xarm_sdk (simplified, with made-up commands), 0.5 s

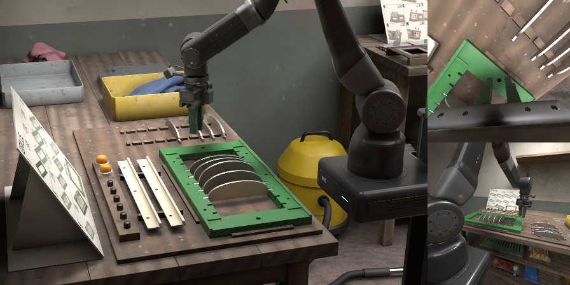R 489 -235 948, 0 0 -100, -67 -74 0, 23. Base. Camera 968 1551 1625, -26 -89 -36, -96 28 0
arm.set_servo_cartesian([489.2, -234.6, 948.3, -179.8, 0.2, -42.3])
arm.set_gripper_position(180)
base.move(0.0, 0.0, 0.0)

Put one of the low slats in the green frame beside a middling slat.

arm.set_servo_cartesian([502.8, -305.7, 943.5, -180.1, -0.1, -64.0])
base.move(0.2, -0.2, 0.0)
